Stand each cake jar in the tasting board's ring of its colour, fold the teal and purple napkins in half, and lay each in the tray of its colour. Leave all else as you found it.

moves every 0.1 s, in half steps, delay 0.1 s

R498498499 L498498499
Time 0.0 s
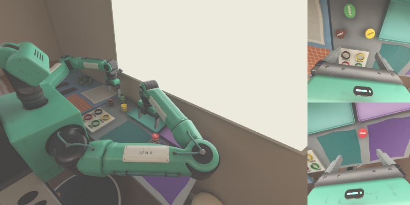C535 R499634394500600500575500434110e538592311 L433639471500600499575499434110e346595503

B497496500
B490486500
B480472500
B473461501
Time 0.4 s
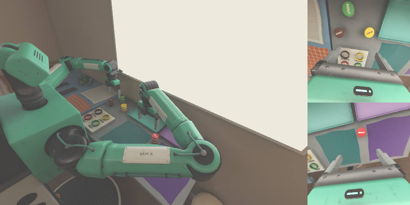C535 R500634391500600499575499434110e539592308 L434639468500600498575499434110e346595500

B469457501
B470458500
B475465500
B484477500
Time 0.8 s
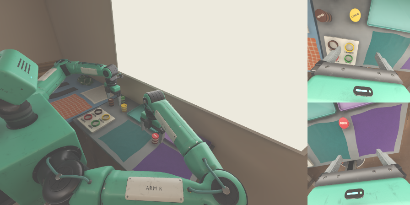C535 R506633366500600500576500434110e545592284 L440638443500600500575500434110e352595475

hold
hold
hold
hold
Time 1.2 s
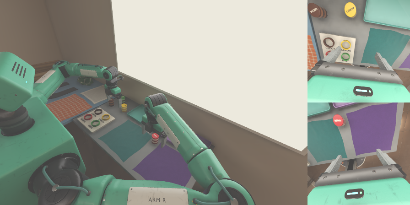C535 R506634365500600500576499435110e546592282 L440639443500600499575499434110e352595473

hold
hold
hold
hold
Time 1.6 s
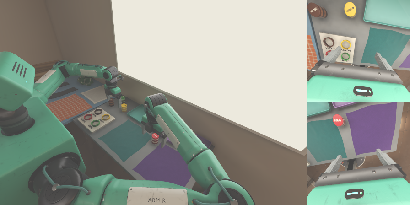C535 R506634364500600500575500434110e546592281 L440638441500600499575500434110e353595473

R504498495 L511502491
R513498485 L530506478500500500492
R527498473 L560512460
R540500464 L584518444500500500493
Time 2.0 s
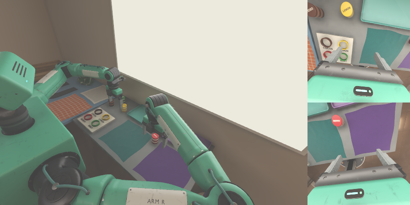C535 R508634362500600500576500434110e545593279 L445640439500600499575500434102e357595473

R548498460 L600524432e618502482
R549498456 L607526430501500498494
R547498456 L606524432
R546498458 L604524431501500498494
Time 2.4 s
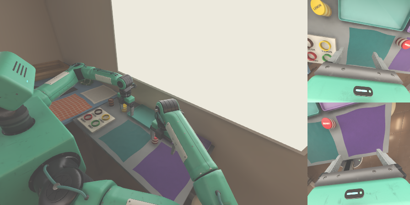C535 R520634353500600500576500435110e543597265 L469646423499600499575500434090e386597467

R548498458 L606524432e616506448
R548498458e484508451 L606526432501500498493
R546498458 L606526432
R546496460 L604526431501500498495
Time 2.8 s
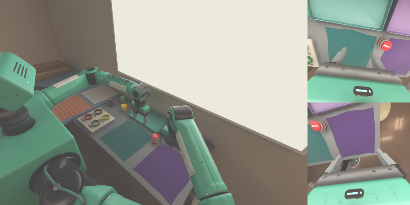C535 R529634345500600500576500435110e540599256 L489650411499600500575500434077e404597458

R543498461 L599528436
R540498464 L588530443
R528496475 L562532460
R514496488 L534526479
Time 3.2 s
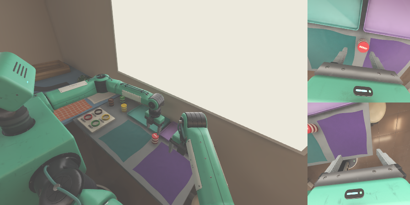C535 R539634337500600500576500434110e537601247 L509657397499600500575500434072e425602443

R504496495 L512514493501500498500
hold
R496498499
hold
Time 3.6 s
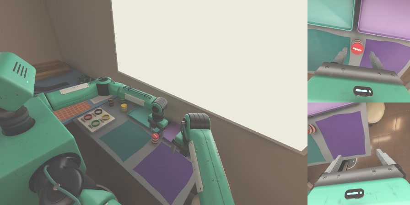C535 R540634335500600500576500435110e536601246 L512660395500600500575500434072e429604438

L498498501
hold
R496496501
R494496500 L496496501
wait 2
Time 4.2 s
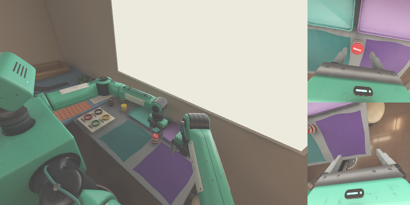C535 R540633336500600500576500434110e536601246 L512660396500600500575500434072e428604439

hold
L496508501e503498497
Re500496500 L494520500
L493534502
L493542502500500500468
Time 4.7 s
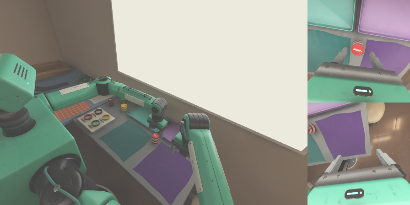C535 R540634335500600500576500434110e536601246 L512662396500600500575500434072e428604439

L491540502
L496526501
L496514499
hold
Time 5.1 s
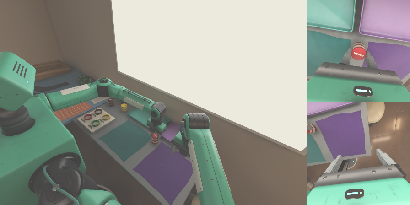C535 R540633335500600500576500434110e536601246 L511668396500600500575500434043e428607439

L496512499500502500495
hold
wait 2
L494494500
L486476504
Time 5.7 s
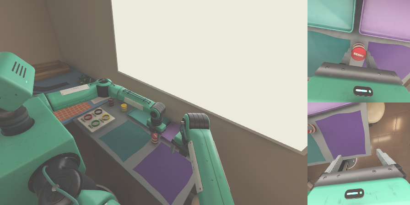C535 R540633335500600500576500434110e536601246 L511669396501600500575500434043e428608439

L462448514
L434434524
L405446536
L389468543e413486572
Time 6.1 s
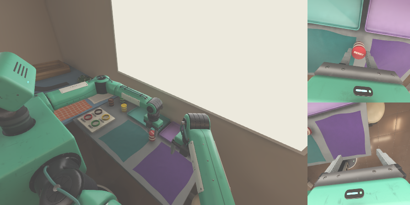C535 R540634335500600500576500434110e536601246 L504661399500600500575500434044e422604445

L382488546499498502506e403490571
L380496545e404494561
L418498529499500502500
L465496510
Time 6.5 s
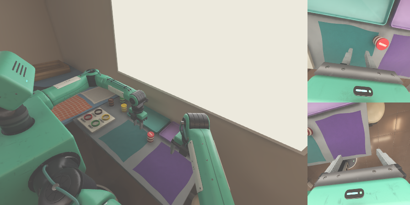C535 R540634336500600500576500434110e536601245 L480657408501600500575500434040e402601460

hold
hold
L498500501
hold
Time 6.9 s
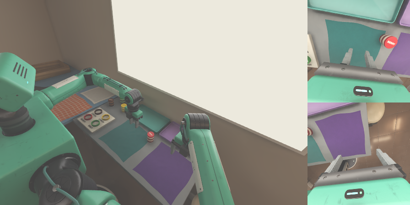C535 R540634335500600500575500434110e536601246 L477657410500600500575500434040e399601462

L501498498500500500504
L513496491
L532496485500500500512
L562496475
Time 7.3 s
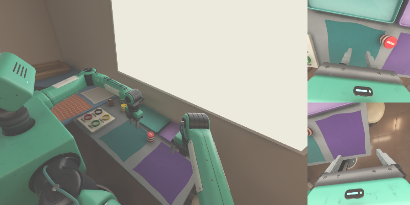C535 R539633336500600500576500435110e536601246 L478657409500600500575500434044e400601461

L586498465500500500511
L598502461
L591506463501500498503e577502438
L564512474
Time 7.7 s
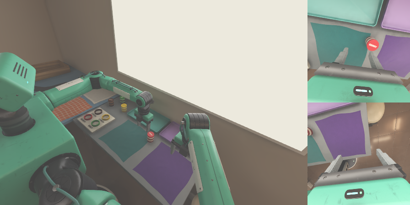C535 R540634335500600500576500434110e536601246 L494657403499600500575501434067e415602452

L536514486
L512510495
hold
hold
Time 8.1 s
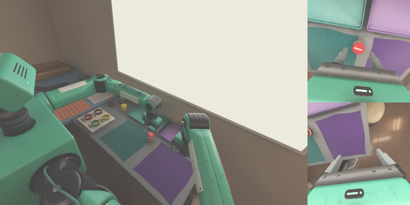C535 R540633336500600500576500434110e536601246 L504660399500600500575500434070e422603445

hold
L498506499
L498518501
L499536502
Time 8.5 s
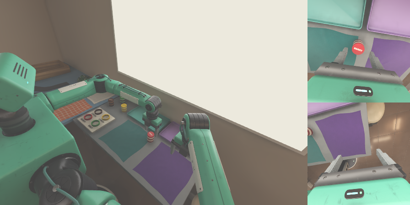C535 R540633335500600500576500434110e536601246 L504661399500600500575500434070e422604445

L500544500500500500470
L500540500
L498526499
L498512499
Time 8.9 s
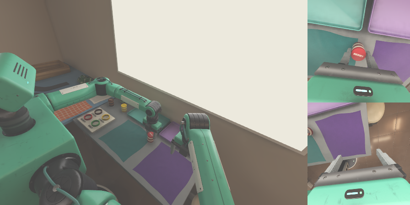C535 R540633336500600500576500434110e536601246 L504669399500600500575500434044e423608445

hold
hold
L498508499498500499494
hold
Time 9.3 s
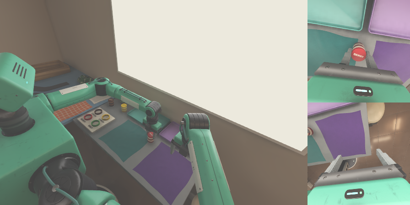C535 R540633335500600500576500434110e536601246 L504669399500600500575500434043e423608444

hold
L496490499
L487472502
L458448514501500498500e471468527
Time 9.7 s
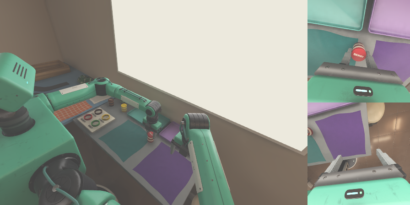C535 R540634336500600500576500434110e536601246 L504668399500600500575500434043e423608445

Re501500502 L427434528e446458546
L397446538e423470560
L382470544e407486566
L373490547e395494564
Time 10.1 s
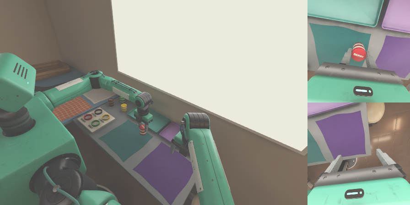C535 R539633336500600500576500434110e536601246 L488658405501600500575500434043e412602454

L373494547
L371498546
L373496547
L371498546
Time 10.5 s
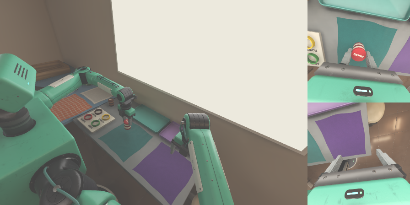C535 R540633336500600500576500434110e536602246 L462657415501600500575499434043e388601467

L370498548e364498528
L370498548
L370498548
L371498546499500502500
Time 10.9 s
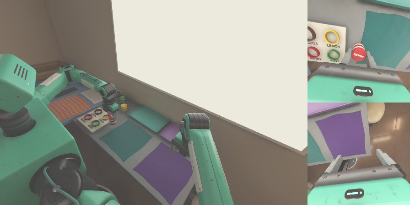C535 R540633336500600500576500434110e536602246 L436657425501600500575499434043e359602473

L371498546
L371498546e342504469
L371500546e341502454
L377504546
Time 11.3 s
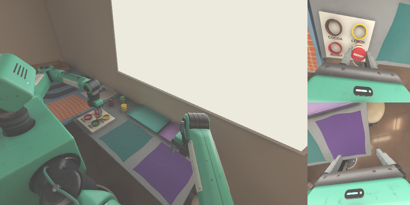C535 R539633336500600500576500434110e536601246 L406657437501600500575499434043e318603467

L387510541
L420514530
L451516516501500502500
L479512508
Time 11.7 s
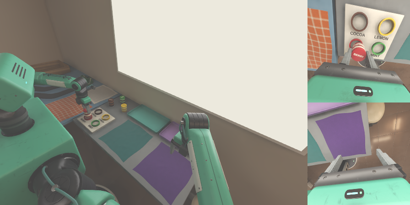C535 R539633336500600500576500434110e536601246 L390660443501600500575499434043e298606457

hold
hold
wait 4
L501498498
L501498496
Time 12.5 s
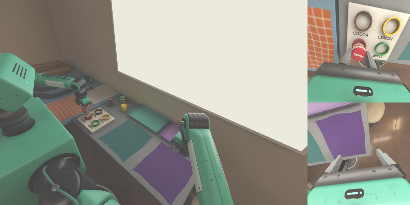C535 R539633336500600500576500434110e536601246 L388661444500600500575500434043e296607456

hold
hold
hold
L500500500
L502504501
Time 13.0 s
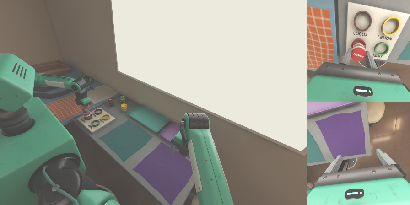C535 R539633336500600500576500434110e536601246 L389661443500600500575500434043e296607456

L502508501
L500510500
L500510500
L499510498
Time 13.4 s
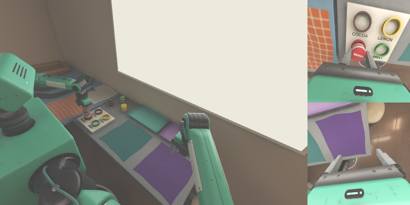C535 R539633336500600500576500434110e536601246 L389663444500600500575500434043e297607456

L499510498
L499510498
L498510499
L498498499
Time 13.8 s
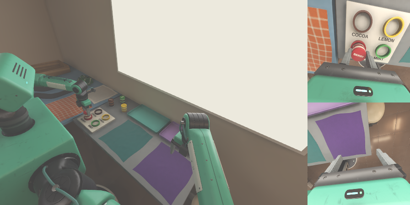C535 R539633336500600500576500434110e536601246 L389665444500600500575500434043e297608457

hold
hold
hold
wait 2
L501498498500500500521
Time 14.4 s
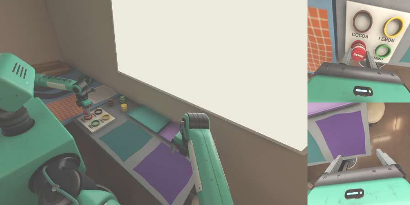C535 R539633336500600500576500434110e536601246 L389665444500600500575500434043e296608456

hold
hold
hold
hold
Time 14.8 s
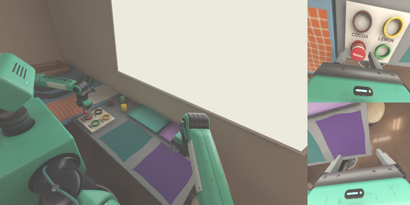C535 R539633336500600500576500434110e536601246 L389665444500600500575500434064e297608457

hold
L501484504
L506466514
L525456543
L545460572500500500503
